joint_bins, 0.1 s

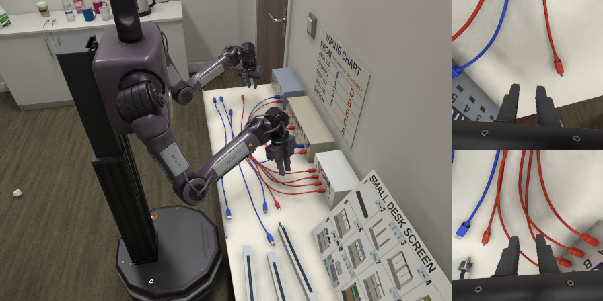R joints 16 13 -28 101 15 -108 66, 507 -165 838, 15 -20 -97, 82 57 1, 22. L joints 15 10 27 93 -40 -99 69, 514 444 840, 16 23 -96, -85 53 -1, 22. Torso joints 716. Base. Camera 210 -1009 1699, 8 75 -65, 99 -14 -4

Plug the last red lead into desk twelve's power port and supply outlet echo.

125 133 131 132 129 125 138 50 127 129 128 129 134 124 136 50 128 128 128 128
